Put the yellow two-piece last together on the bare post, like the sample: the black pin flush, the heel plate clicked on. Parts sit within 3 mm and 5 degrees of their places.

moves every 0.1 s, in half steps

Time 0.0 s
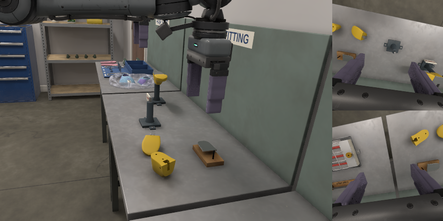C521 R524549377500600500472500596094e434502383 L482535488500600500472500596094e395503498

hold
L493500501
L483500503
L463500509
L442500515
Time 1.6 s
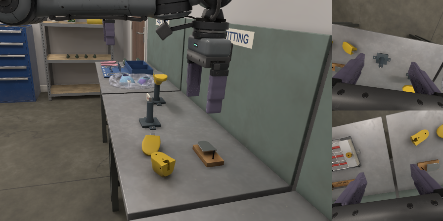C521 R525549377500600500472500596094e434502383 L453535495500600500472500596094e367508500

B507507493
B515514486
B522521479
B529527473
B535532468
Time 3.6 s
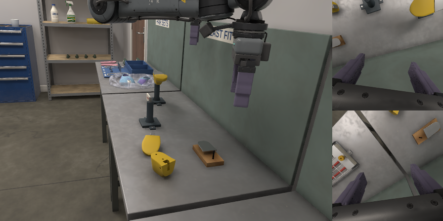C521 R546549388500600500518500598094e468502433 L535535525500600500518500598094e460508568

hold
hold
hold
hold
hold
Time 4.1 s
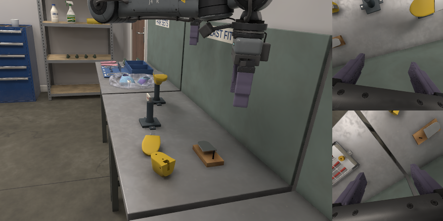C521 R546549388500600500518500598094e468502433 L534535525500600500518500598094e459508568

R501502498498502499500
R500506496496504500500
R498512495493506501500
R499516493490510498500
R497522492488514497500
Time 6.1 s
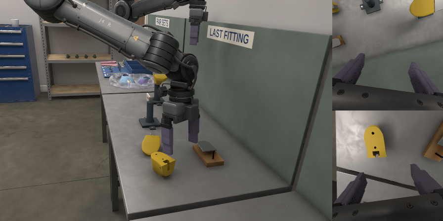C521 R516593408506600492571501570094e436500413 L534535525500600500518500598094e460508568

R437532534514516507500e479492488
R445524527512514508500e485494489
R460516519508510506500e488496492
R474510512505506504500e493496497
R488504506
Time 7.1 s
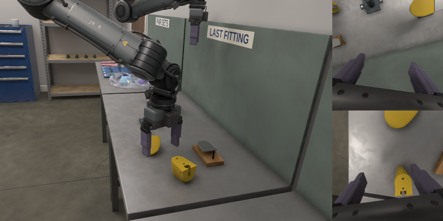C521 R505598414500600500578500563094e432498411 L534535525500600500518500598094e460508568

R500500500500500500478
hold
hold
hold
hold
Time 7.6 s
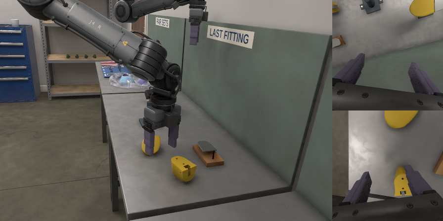C521 R505598414500600500578500563072e432499411 L534535525500600500518500598094e460508568

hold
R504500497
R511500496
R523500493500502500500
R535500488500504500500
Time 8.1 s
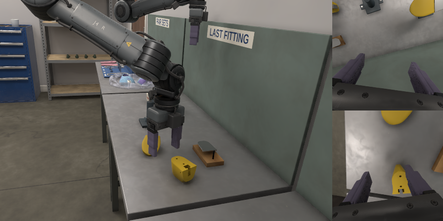C521 R508599413500600500578500562072e434499411 L534535525500600500518500598094e460508568

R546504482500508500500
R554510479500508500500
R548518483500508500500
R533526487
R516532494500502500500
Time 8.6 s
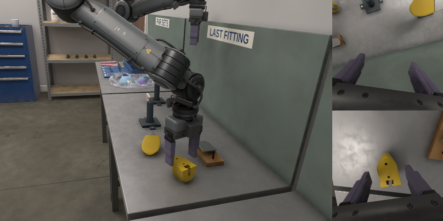C521 R519603408500600500582500557072e448500413 L534535525500600500518500598094e460508568

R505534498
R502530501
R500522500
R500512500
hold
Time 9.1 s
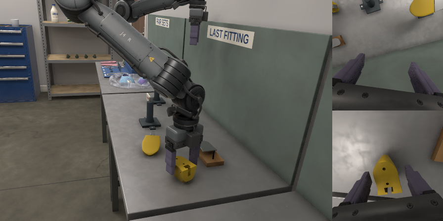C521 R520609408500600500582500557072e452500414 L534535525500600500518500598094e460508568

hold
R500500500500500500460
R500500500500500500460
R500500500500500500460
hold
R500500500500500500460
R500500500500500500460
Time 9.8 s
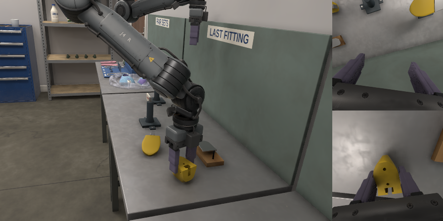C521 R520610408500600500582500557046e452500414 L534535525500600500518500598094e460508568

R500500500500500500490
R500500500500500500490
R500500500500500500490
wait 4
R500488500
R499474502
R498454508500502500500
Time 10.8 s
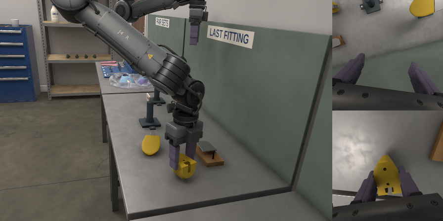C521 R520606409500600500582500557046e450500414 L534535525500600500518500598094e460508568

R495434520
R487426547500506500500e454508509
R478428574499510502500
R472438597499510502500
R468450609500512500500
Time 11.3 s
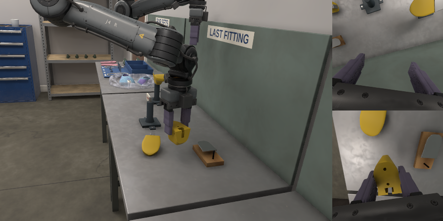C521 R514587427500600499586500551046e438503420 L534535525500600500518500598094e460508568

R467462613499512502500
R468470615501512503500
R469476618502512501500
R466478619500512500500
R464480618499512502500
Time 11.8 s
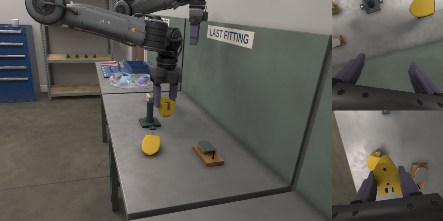C521 R505579459499600499592501540046e427506435 L534535525500600500518500598094e460508568

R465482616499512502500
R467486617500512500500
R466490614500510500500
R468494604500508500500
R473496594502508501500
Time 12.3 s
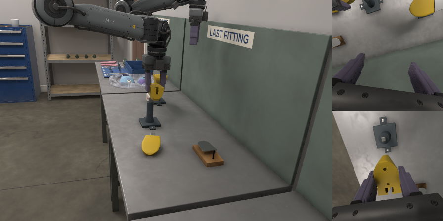C521 R496576490498600498595502531046e428506436 L534535525500600500518500598094e460508568

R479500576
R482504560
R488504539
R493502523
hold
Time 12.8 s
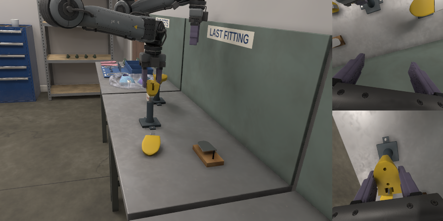C521 R492577502498600499596502529046e433507439 L534535525500600500518500598094e460508568

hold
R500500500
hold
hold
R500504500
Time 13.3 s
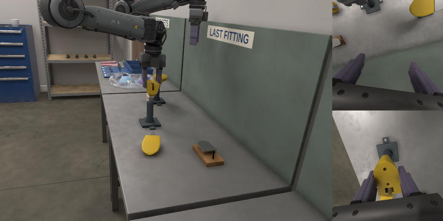C521 R492577502498600499596502529046e433507439 L534535525500600500518500598094e460508568

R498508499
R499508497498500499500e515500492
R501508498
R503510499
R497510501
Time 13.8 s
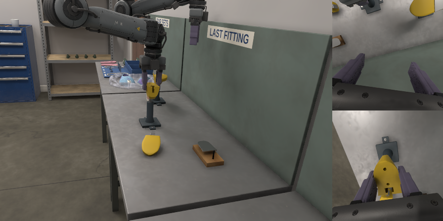C521 R492580502498600499596502529046e436507438 L534535525500600500518500598094e460508568

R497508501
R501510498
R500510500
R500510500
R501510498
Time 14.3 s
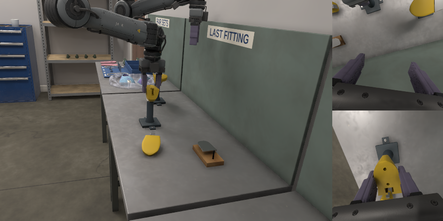C521 R492583502498600499596502529046e438507437 L534535525500600500518500598094e460508568

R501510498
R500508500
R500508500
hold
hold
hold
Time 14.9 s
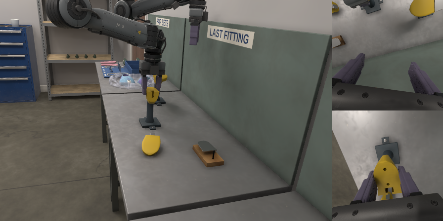C521 R492585502498600499596502529046e439507437 L534535525500600500518500598094e460508568

R500502500501500498518
hold
R500502500500500500500
hold
hold
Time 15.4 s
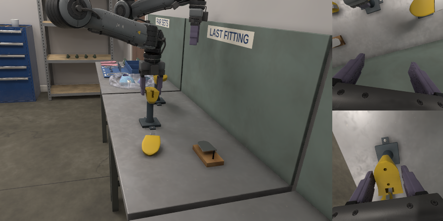C521 R492585502499600499596502529064e439507436 L534535525500600500518500598094e460508568

hold
R500494500
R500486500
R501474498500500500520
R502462496
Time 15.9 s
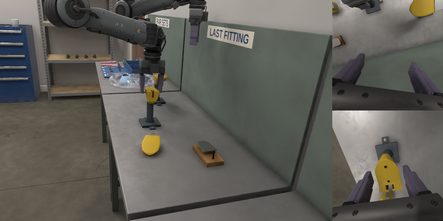C521 R492582502499600499596501529064e437507437 L534535525500600500518500598094e460508568

R502462481502502501500
R504476460
R503496437506506501500
R507512419514510502500
R508526409518512504500e441492523
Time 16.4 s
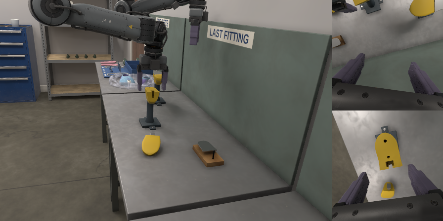C521 R494577489498600506597501525084e424505438 L534535525500600500518500598094e460508568

R508536404520514505500e460494534
R509540398520516505500e483498541
R507540397520516505500e506504538
R507542401520514505500e528508520
R508542404521514503500e545510495
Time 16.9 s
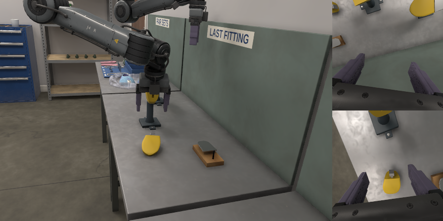C521 R495588462495597526599502512084e421506447 L534535525500600500518500598094e460508568

R509540411519514502500e549508472
R506540423514512502500
R504540444510508502500
R503542466
R501536483
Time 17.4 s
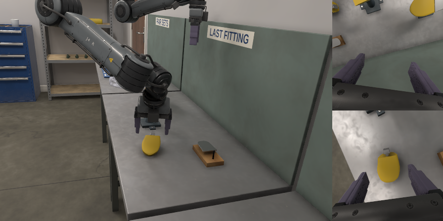C521 R497600444496592538600503503084e432507438 L534535525500600500518500598094e460508568

R500524496
R501512503
R501504503
hold
R500500500
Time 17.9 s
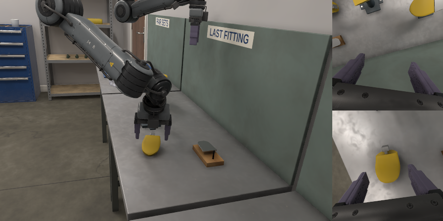C521 R497603443496592538600503503084e432507437 L534535525500600500518500598094e460508568

hold
R499504502
R498510504
R498522508
R499536515
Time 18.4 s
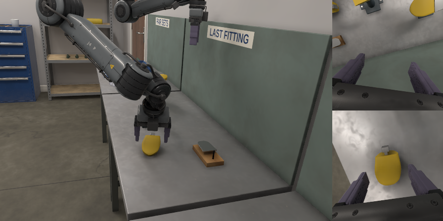C521 R496607445496592538600503503084e433507437 L534535525500600500518500598094e460508568

R499542517
R497538516
R498530513
R500520509
R500510504
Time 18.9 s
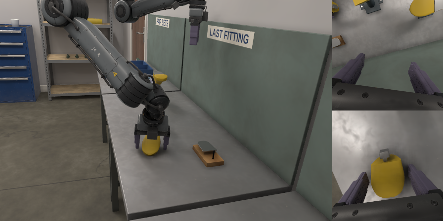C521 R496615448496592538600503504084e436507437 L534535525500600500518500598094e460508568

hold
hold
R500500500500502500460
R500500500500502500460
R500500500500500500460
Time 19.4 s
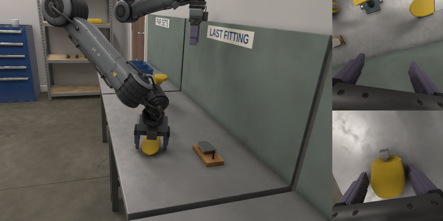C521 R496616448496593538600503503084e436507437 L534535525500600500518500598094e460508568

hold
R500500500500500500460
R500500500500500500460
R500500500500500500490
R500500500500500500490
R500500500500500500490
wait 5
R500490500
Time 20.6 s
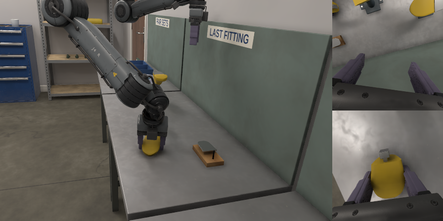C521 R496616448496593538600503503062e436507437 L534535525500600500518500598094e460508568

R500478500
R500458500500498500500
R501436503496496498500
R500416509486490498500
R499404517476484495500
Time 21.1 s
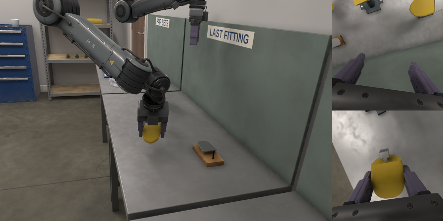C521 R496601449496594533600502506062e428506441 L534535525500600500518500598094e460508568

R501402536472482493500e442490519
R502408552470482493500
R504424571470480493500
R504440586472480493500
R503460588480486495500
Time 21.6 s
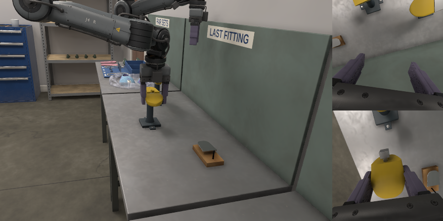C521 R497578465499600505597499524062e417504437 L534535525500600500518500598094e460508568

R500480580490492498500
R500494571
R499500557
R500502538
R500502522
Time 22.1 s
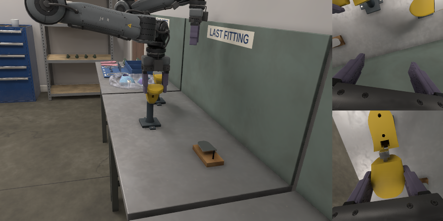C521 R497576482500600500596500528062e425505434 L534535525500600500518500598094e460508568

hold
hold
hold
hold
R501500503
R500502504501500503500
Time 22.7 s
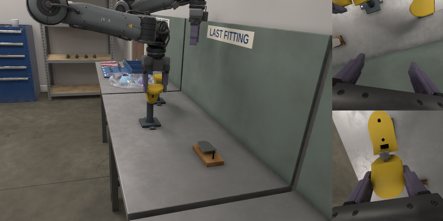C521 R497576483500600500596500528062e425505434 L534535525500600500518500598094e460508568

R499504506
R498506508500500504500
R500506504501500503500
R500508504
R498510499
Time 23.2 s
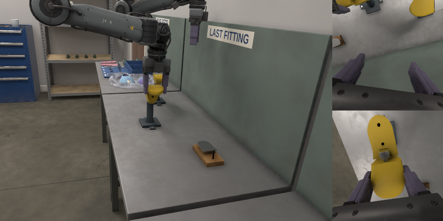C521 R497578485498600501596502528062e426506437 L534535525500600500518500598094e460508568

R500510500
R500510500
R500510500
R498510499
R500508500e512502494
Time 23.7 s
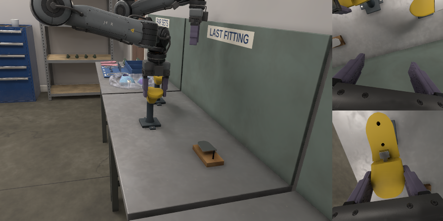C521 R496581485498600501596502528062e427506435 L534535525500600500518500598094e460508568

R500508500
R500510500
R497512501
R500510500
R502506501
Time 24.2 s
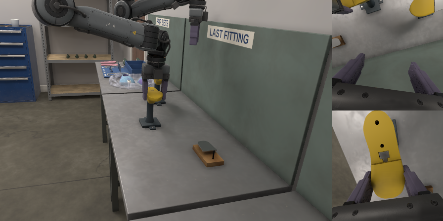C521 R496584485498600501596502528062e430506433 L534535525500600500518500598094e460508568

hold
hold
R500502500500500500514
hold
hold
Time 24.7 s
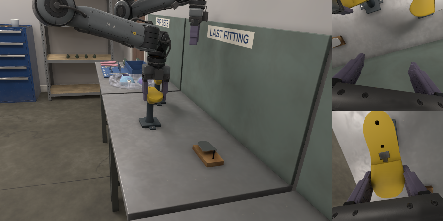C521 R496585485498600502596502528069e430506433 L534535525500600500518500598094e460508568

hold
R500500500
hold
R500498500
R500488500
R503476499
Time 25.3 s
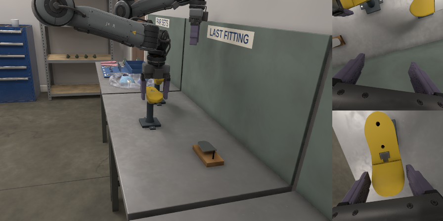C521 R496583485498600501596502528076e429506434 L534535525500600500518500598094e460508568

R506462496
R510452489
R528462469
R547482447499500502460
R565502429498500499460
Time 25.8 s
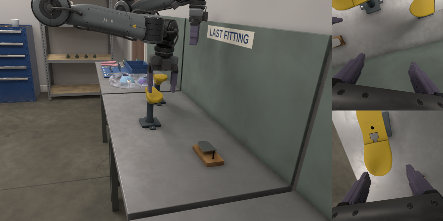C521 R504574476497600502596502528076e426506443 L534535525500600500518500598094e460508568

R576518419498500499460
R580528410498500499500
R581532412499500497466e573502473
R580534412e580496458
R580534410
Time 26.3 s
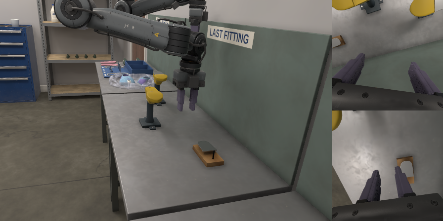C521 R526583452498600501596501528028e443507439 L534535525500600500518500598094e460508568

R580538412499500497500
R577540417
R569544424
R559548437
R538548456499500497500
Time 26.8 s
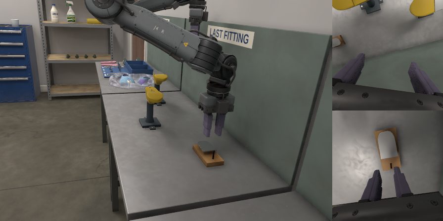C521 R545595432499600500596500528028e466501428 L534535525500600500518500598094e460508568

R524544474
R509536486
R504524495
hold
hold
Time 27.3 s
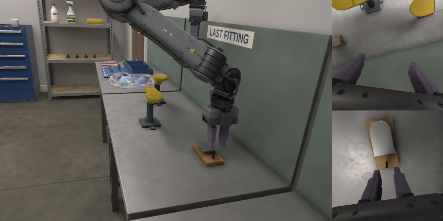C521 R547602429500600500596500528028e474498428 L534535525500600500518500598094e460508568

hold
hold
R498508499
R497516501
R499524502
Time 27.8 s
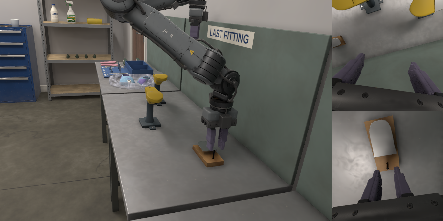C521 R547604429500600500596500528028e474498428 L534535525500600500518500598094e460508568

R500528500
R500522500
R500514500
hold
R500502500
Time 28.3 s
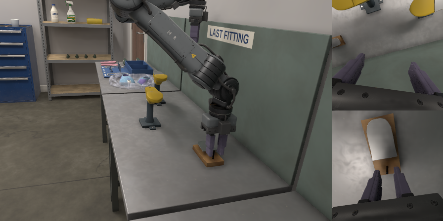C521 R547609429500600500596500528028e479496430 L534535525500600500518500598094e460508568

hold
R500500500500500500472
hold
hold
hold
hold
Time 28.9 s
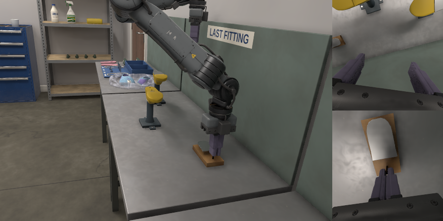C521 R547609429500600500596500528004e479496430 L534535525500600500518500598094e460508568

hold
hold
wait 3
R500492500
R500482500
R498476499
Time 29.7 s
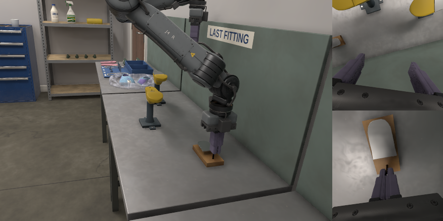C521 R547606429500600500596500528003e477497429 L534535525500600500518500598094e460508568

R496470500
R481464507501500498500e449516480
R463462513503500493500
R439470517508500479500
R421478527512502466500
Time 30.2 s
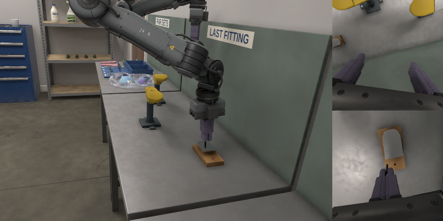C521 R537597432512599503595488527003e457503424 L534535525500600500518500598094e460508568

R407486533514502456500
R403490536516500448500
R402490540518500444500
R401488541518502442500
R402486542518502442500
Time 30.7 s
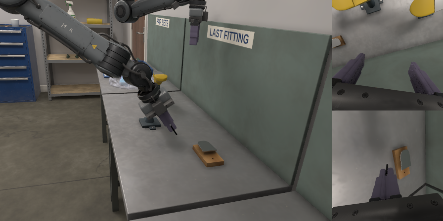C521 R511594443556581518578441520003e411497419 L534535525500600500518500598094e460508568

R403484545518500442500
R406484553518502442500
R407484560516502443500
R413482572516502443500
R420478580518502444500
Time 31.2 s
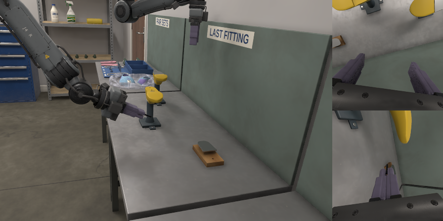C521 R486589459589537527537407507003e392490430 L534535525500600500518500598094e460508568

R431478589518502444500
R444478595516502448500
R458480593512500461500
R472486582507500477500
R489492566503500488500
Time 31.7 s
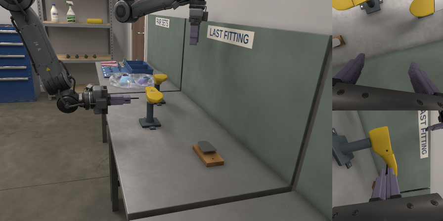C521 R474584483596501528502400496003e399497447 L534535525500600500518500598094e460508568

R506494552
R517496530
R515500511
R509500504
hold
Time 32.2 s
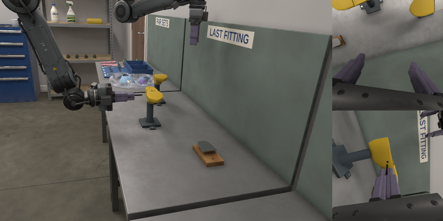C521 R477583489596500528501400496003e401498451 L534535525500600500518500598094e460508568

hold
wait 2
R503500499
R506500501
R510500502499500502500
R509498504
